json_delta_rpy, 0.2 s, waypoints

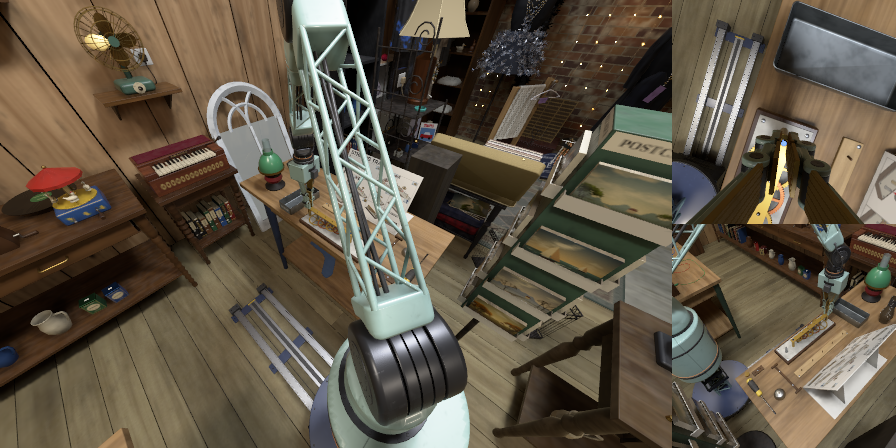R 717 -402 886, 0 0 -100, 19 -98 0, 8. Base. Camera 35 149 1598, 48 -53 -70, -74 -67 0

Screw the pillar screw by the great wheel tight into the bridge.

{"arm": {"position": {"x": 0.0, "y": 0.0, "z": -1.0}, "rotation": {"roll": 0.0, "pitch": 0.0, "yaw": -20.0}, "grip": 0.04}, "base": {"forward": 0.1, "left": 0.0, "turn_left": 0.0}}
